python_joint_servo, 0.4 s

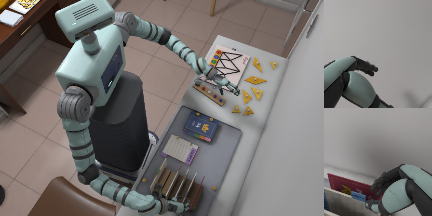R joints 14 35 6 82 85 -62 25, 525 -359 153, 18 62 -76, 98 -20 7, 15, tips 12 25 105, 20 53 105, 5 53 105. L joints 25 40 -29 97 11 -29 51, 593 198 227, 63 -20 -75, -72 22 -66, 81, tips 13 10 103, 18 -89 104, 3 -90 105. Torso joints 351. Base. Camera 547 -639 1438, -18 46 -87, 94 33 -2
right.servo_j([0.237, 0.617, 0.110, 1.429, 1.475, -1.075, 0.443])
right.gripper.move(0.015)
right.move_thumb(0.012, 0.025, 0.105)
right.move_index(0.020, 0.053, 0.105)
right.move_middle(0.005, 0.053, 0.105)
left.servo_j([0.442, 0.692, -0.506, 1.689, 0.188, -0.506, 0.889])
left.gripper.move(0.081)
left.move_thumb(0.013, 0.010, 0.103)
left.move_index(0.018, -0.089, 0.104)
left.move_middle(0.003, -0.090, 0.105)
torso.move(0.351)
base.move(0.000, 0.000, 0.000)

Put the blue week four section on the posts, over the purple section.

right.servo_j([0.241, 0.578, 0.095, 1.417, 1.425, -1.049, 0.430])
right.move_middle(0.005, 0.054, 0.106)
